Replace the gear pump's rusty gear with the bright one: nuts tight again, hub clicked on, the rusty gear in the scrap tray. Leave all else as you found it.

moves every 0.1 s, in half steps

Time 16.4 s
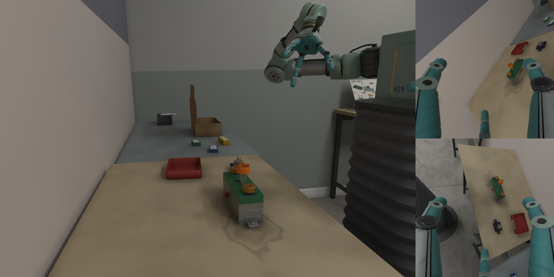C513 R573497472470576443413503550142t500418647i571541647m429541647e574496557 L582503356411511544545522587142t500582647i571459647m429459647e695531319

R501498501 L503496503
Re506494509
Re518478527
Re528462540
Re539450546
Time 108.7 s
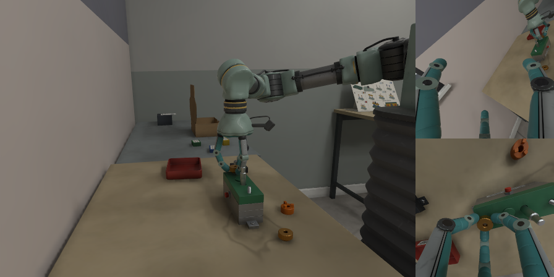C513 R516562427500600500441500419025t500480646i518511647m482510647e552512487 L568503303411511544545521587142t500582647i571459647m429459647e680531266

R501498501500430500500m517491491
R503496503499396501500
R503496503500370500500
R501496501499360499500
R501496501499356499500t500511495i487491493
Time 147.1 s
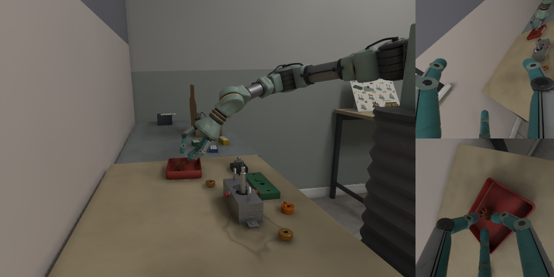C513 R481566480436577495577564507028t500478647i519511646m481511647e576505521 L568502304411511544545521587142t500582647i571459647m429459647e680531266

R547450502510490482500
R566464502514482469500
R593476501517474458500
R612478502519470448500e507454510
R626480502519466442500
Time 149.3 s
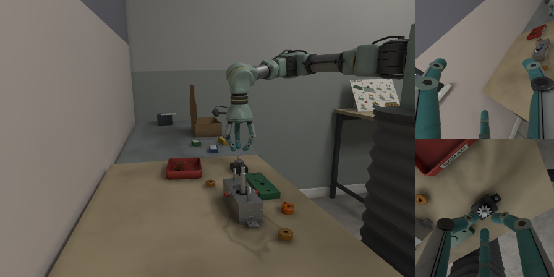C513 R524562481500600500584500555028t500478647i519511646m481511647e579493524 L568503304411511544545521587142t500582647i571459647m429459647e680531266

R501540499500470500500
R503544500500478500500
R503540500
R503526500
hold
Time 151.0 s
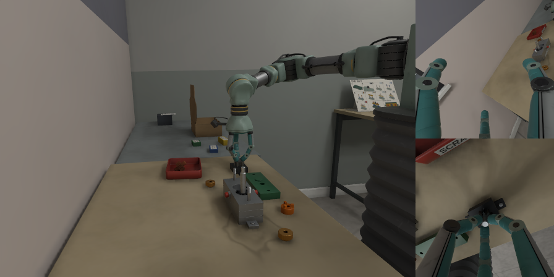C513 R525571481500600500575500566011t500486647i513507647m489506647e578496524 L568503304411511544545521587142t500582647i571459647m429459647e680531266

Rt500510495i488493493m511494493
Rt500512495i486492492m513493492
hold
Rt500510495
Ri487491492m513492492
R503490500
R503476500
R501460496
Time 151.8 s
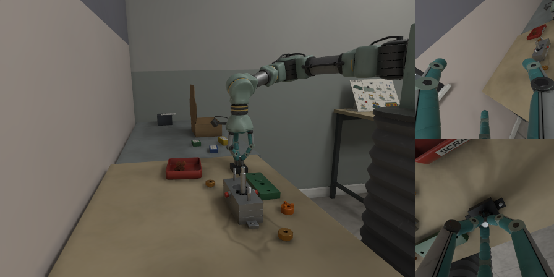C513 R524570481500600500575500566009t500488646i512507646m490506646e578495524 L568503304411511544545521587142t500582647i571459647m429459647e680531266

R501450490
R500446472500496500500
R496450445500492500500
R492452415500488500500
R490456390500486500500e435480443
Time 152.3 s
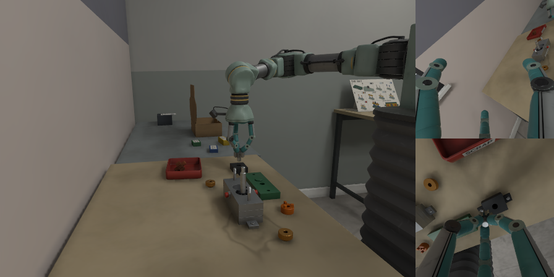C513 R523560471500600500573500569009t500488646i512507646m490506646e575492521 L568502304411511544545521587142t500582647i571459647m429459647e680531266

R490458373500486500500e427476429
R490458364500484500500
R491460363500484500500
R490460364500484500500
R490458364499484501500
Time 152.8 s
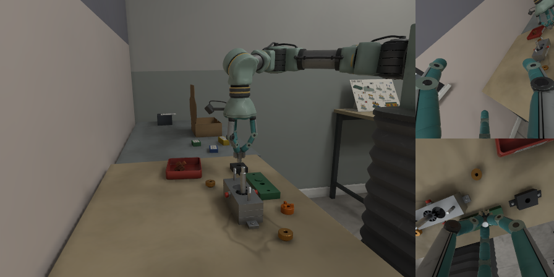C513 R521553445500600500565500576009t500488646i512507646m490506646e560488506 L568503303411511544545521587142t500582647i571459647m429459647e680531266

R490458364499484501500
R490464367499484501500
R491472374500484500500
R491496394500486500500
R494526422500490500500
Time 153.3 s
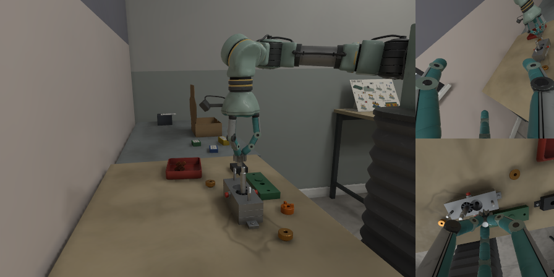C513 R519548419500600500556499583009t500488646i512507646m490506646e549484485 L568503303411511544545521587142t500582647i571459647m429459647e680531266

R498548452
R500556477
R501546493499498501500
hold
hold
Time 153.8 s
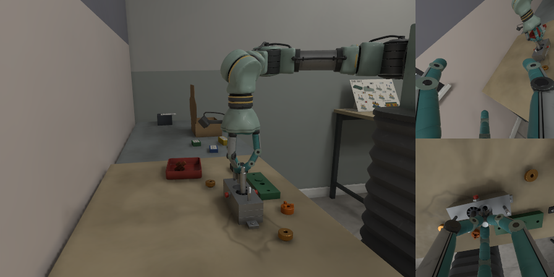C513 R518557415500600500554500584009t500488646i512507646m490506646e546490479 L568503304411511544545521587142t500582647i571459647m429459647e680531266

hold
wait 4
R501498504
R501498507
hold
hold
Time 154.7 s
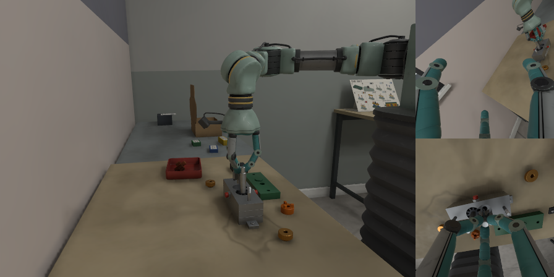C513 R518557415500600500554500584009t500488646i512507646m490506646e547490479 L568503303411511544545521587142t500582647i571459647m429459647e680531266

hold
hold
R501506499510500501500
R501514496520500503500
R503522492527500504500
R501522493528500506500
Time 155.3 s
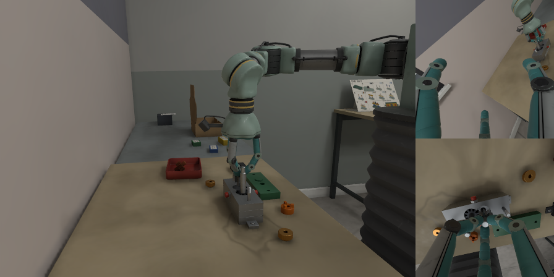C513 R518560415499600508554494584009t500488646i512507646m490506646e545489474 L568503303411511544545521587142t500582647i571459647m429459647e680531266

R503520494
R501516499511500503500
R503512500
R503506500
R503502497
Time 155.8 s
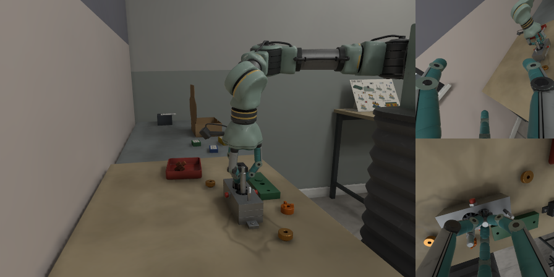C513 R518563414497598517555487583009t500488646i512507646m490506646e544490469 L568503303411511544545521587142t500582647i571459647m429459647e680531266

R504498496497500500500
R501498499493500499500
R503498503486500497500
R500498508483500497500
R501500510480500497500
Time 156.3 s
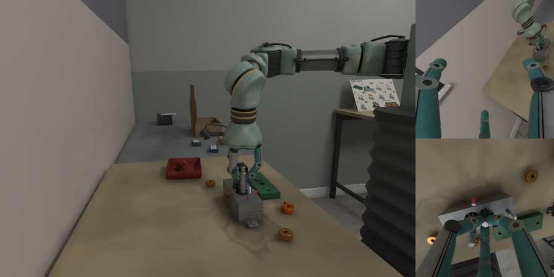C513 R518564413498599512555491583009t500488646i512507646m490506646e544491471 L568503303411511544545521587142t500582647i571459647m429459647e680531266

R501500510480500497500
R501500510480500497500
R500500508
R500502508
R501502507m512493493
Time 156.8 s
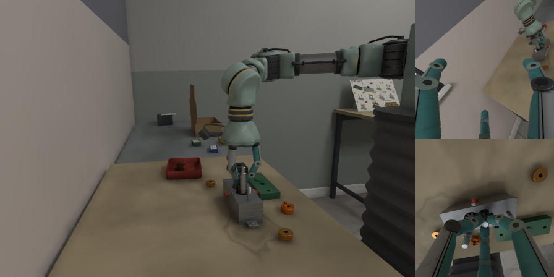C513 R518564414500600501554499584009t500488646i512507646m490506646e546494478 L568503303411511544545521587142t500582647i571459647m429459647e680531266

R501500504497500500500
hold
hold
R503498503500500500500
hold
R503500503
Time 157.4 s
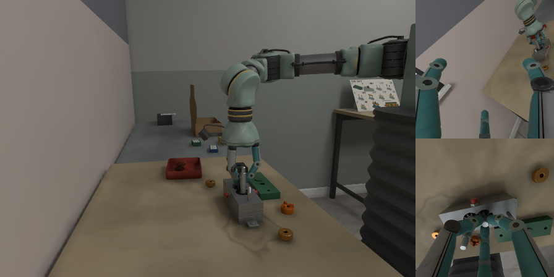C513 R518565415500600500554500584009t500488646i512507646m490506646e546495479 L568503303411511544545521587142t500582647i571459647m429459647e680531266

R501506501
R501510501
R500514503
R501512504
hold
